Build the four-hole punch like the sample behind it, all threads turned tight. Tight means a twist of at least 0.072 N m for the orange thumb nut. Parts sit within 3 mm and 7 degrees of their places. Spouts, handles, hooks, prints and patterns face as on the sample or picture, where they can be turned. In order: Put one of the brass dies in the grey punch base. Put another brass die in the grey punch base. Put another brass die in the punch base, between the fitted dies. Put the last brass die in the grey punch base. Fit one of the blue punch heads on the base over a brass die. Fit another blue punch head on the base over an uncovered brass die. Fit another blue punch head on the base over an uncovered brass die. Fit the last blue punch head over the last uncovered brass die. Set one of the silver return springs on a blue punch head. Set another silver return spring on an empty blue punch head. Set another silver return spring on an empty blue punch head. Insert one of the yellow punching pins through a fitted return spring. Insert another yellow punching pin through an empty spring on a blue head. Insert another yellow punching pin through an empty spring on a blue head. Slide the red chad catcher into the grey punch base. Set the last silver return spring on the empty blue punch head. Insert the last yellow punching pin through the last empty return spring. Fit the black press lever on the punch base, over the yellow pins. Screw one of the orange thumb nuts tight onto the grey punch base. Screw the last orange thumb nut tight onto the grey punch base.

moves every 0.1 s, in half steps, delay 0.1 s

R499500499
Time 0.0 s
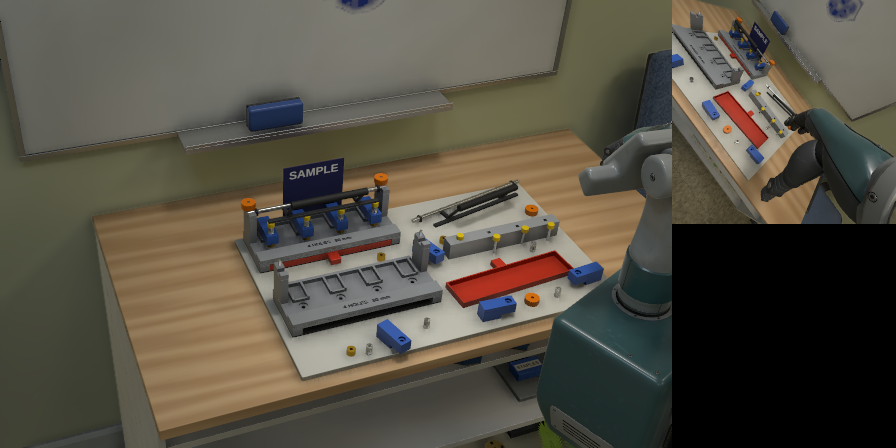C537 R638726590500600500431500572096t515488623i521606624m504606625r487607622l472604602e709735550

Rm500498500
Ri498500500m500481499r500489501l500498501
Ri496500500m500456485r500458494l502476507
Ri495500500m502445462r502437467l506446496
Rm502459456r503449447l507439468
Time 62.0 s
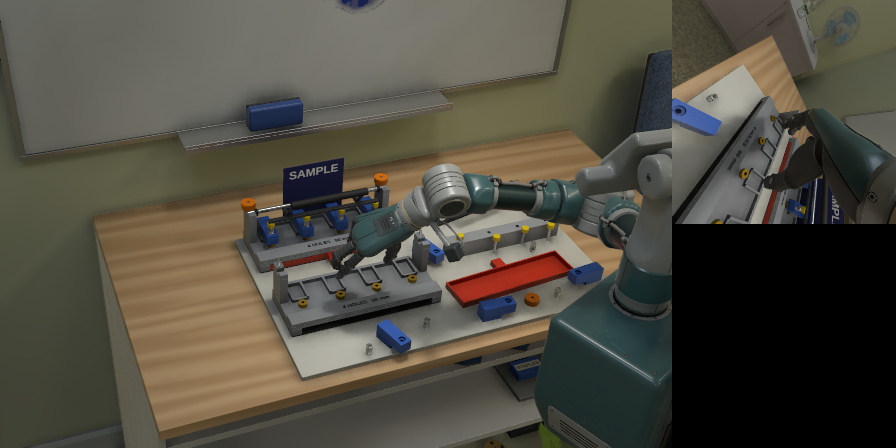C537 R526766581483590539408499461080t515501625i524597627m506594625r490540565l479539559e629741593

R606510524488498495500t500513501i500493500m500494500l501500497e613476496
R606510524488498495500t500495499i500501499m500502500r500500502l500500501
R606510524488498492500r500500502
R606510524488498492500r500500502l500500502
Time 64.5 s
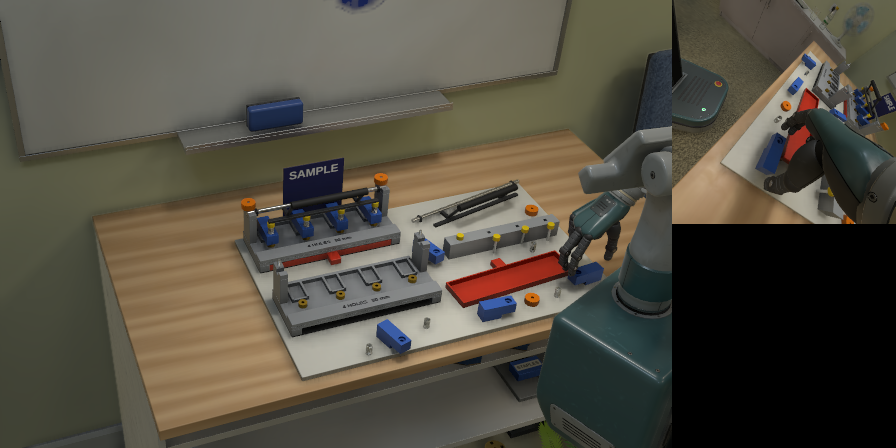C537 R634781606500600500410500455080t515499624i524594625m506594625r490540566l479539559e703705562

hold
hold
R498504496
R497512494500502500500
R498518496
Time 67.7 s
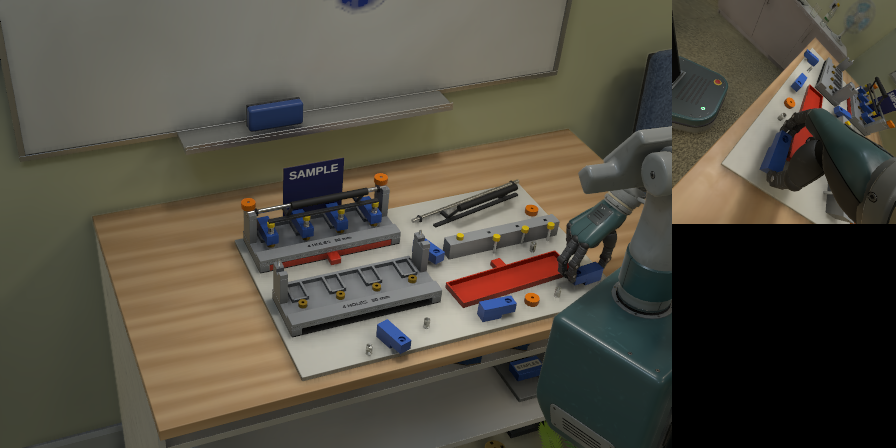C537 R633786605500600500410500456062t515509624i523586625m506586625r490540563l479539557e702706563

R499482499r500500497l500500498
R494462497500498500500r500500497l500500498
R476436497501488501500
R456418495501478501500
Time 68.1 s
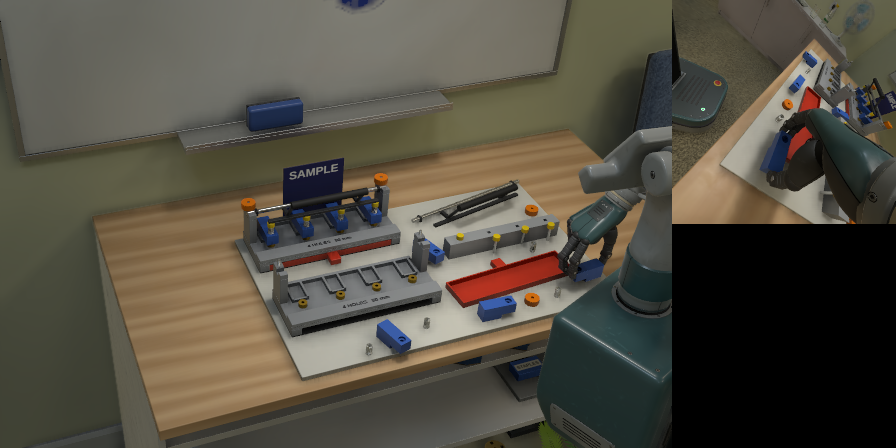C537 R633783605500600500410500456062t515509624i524585625m506586625r490540559l479540554e703706563

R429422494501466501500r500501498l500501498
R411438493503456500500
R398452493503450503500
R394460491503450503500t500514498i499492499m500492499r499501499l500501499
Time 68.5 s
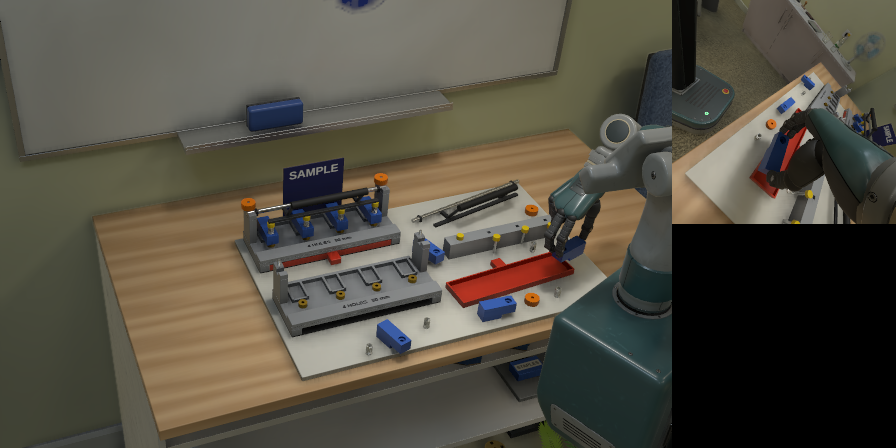C537 R619768604499600502423500436053t515514624i524582626m506583625r490541557l479541552e697712570

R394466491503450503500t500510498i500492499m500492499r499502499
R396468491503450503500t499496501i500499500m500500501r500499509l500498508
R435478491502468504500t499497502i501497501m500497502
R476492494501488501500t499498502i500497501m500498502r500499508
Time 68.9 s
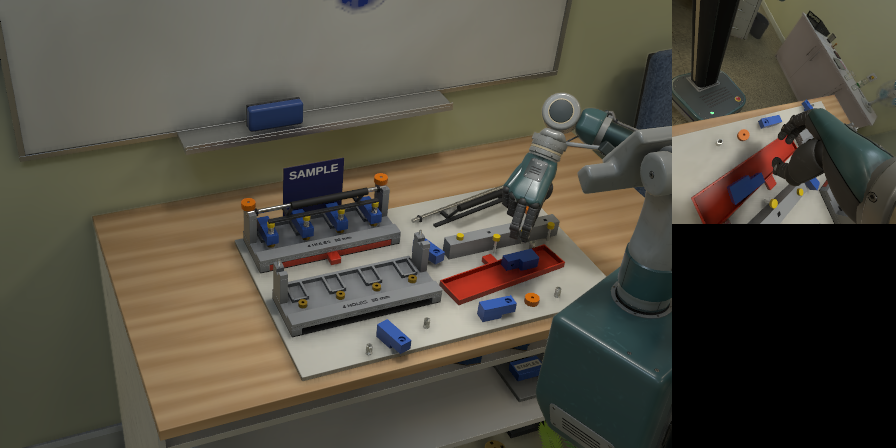C537 R597760603496600503452500412030t516528623i523572625m506574624r490541558l478541552e675726586

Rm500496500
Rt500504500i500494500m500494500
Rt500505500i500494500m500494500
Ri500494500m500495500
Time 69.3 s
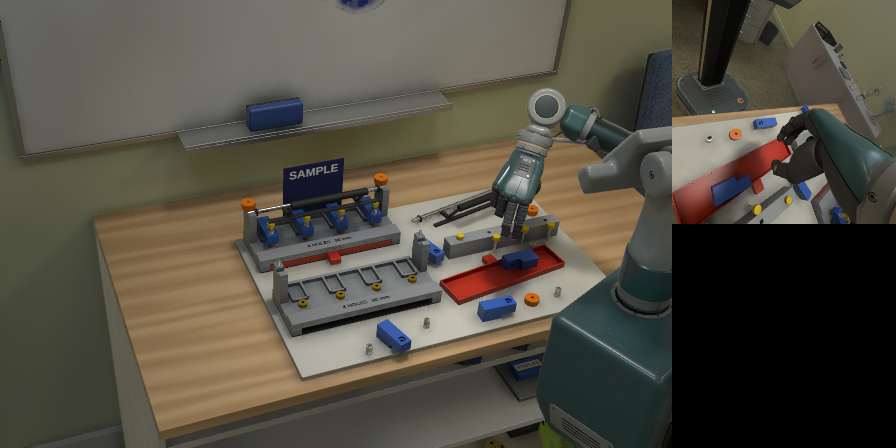C537 R594759603495600503457501410031t515525624i524570626m506572625r490540566l478539559e672727588

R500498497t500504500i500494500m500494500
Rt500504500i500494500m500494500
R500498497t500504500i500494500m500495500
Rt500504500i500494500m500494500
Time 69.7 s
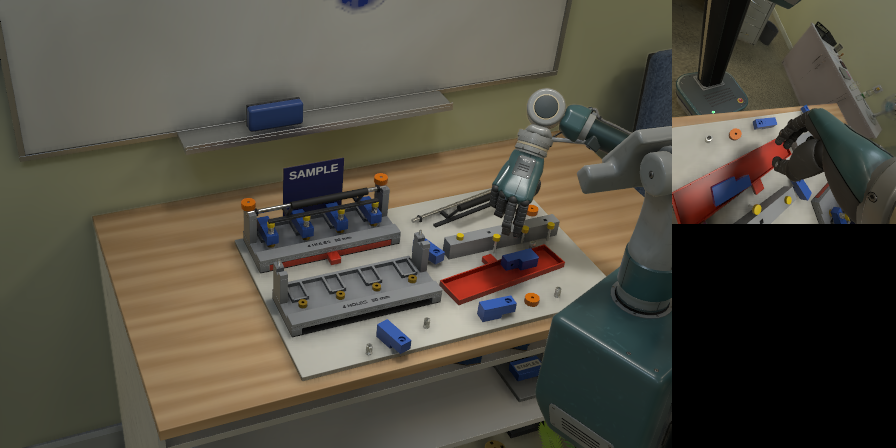C537 R594759603495600503457501410016t515531624i524561626m506563626r490540566l478539559e672727588

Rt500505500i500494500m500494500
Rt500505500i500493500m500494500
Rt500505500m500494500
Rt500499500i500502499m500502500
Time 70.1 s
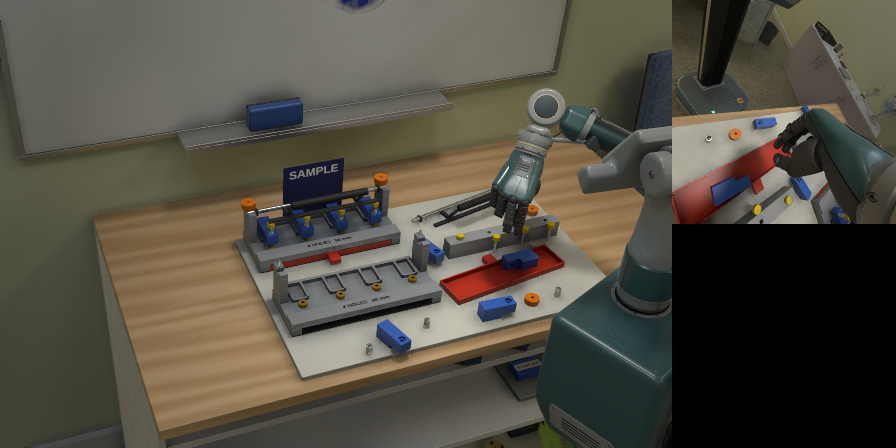C537 R594759603495600503457501410004t515536625i524554626m506556626r490540566l478539559e672727588

R503506503500508497500t500492500i500511500m500509500
R506514508498516496500t500486500i501517500m500516500
R513528518495532493500t500483500i500519500m500518500
R518540528494546492500t500482500i500519500m500518500
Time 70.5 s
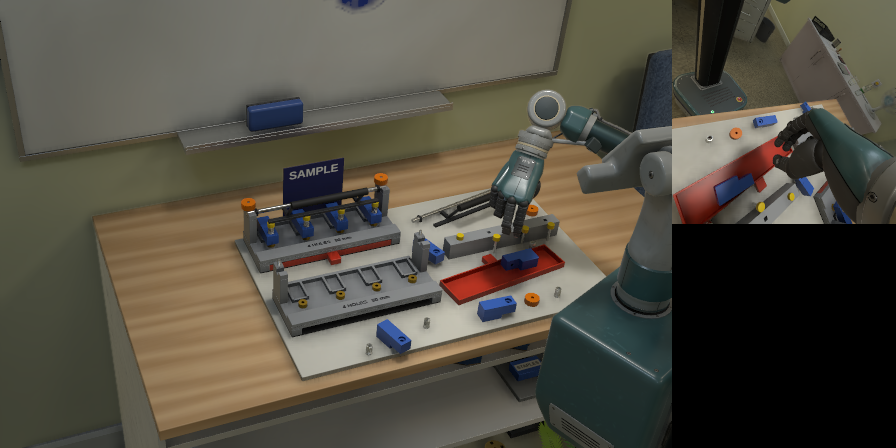C537 R594761604497600503452501412016t515531625i524561626m506563626r490540566l478539559e673727587

R521546533493554490500t500482500i499519500m500518500
R521548536490556490500t500482500i500518500m500517500
R523550537490556493500t500486499i500514499m500513499
R523552535490554493500
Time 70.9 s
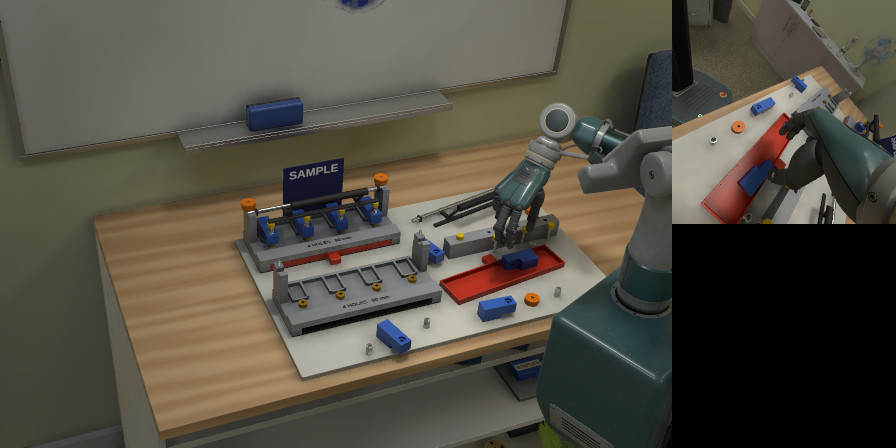C537 R598769610503600497427500432056t515512625i524583626m506583626r490540566l478539559e678727584

R516546523493538496500t500496500
R507536510497520497500m500501500
R501522501500508500500
hold
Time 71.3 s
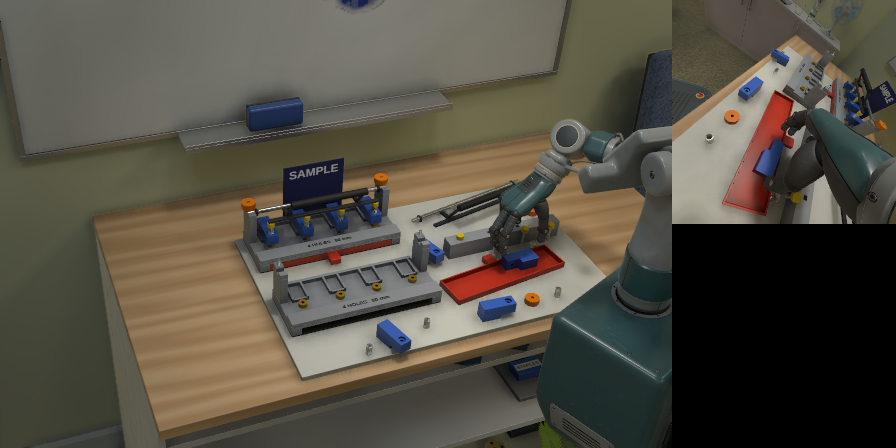C537 R602779616505599489409500459078t515501624i524593625m506593625r490540566l478539559e682727582

R500502497
hold
hold
hold
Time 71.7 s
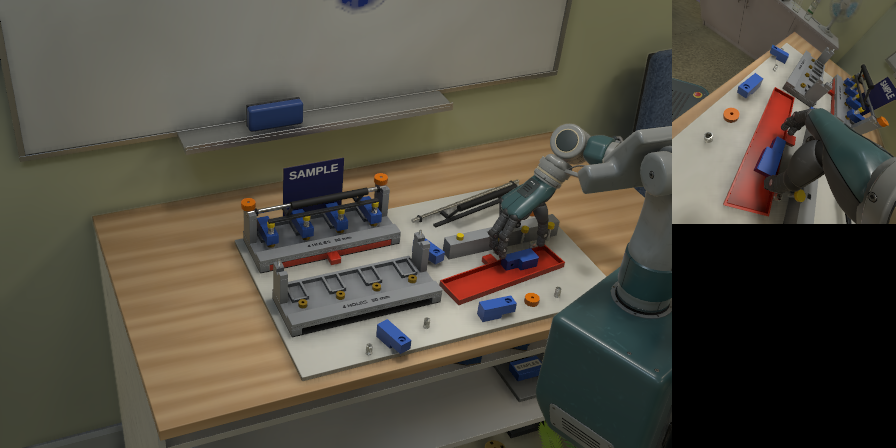C537 R602782617504599489408500461078t515500625i524593625m506593625r490540566l478539559e682727582

hold
R501506499
R501514499
R501518499
R500518497
R500516497501498499500
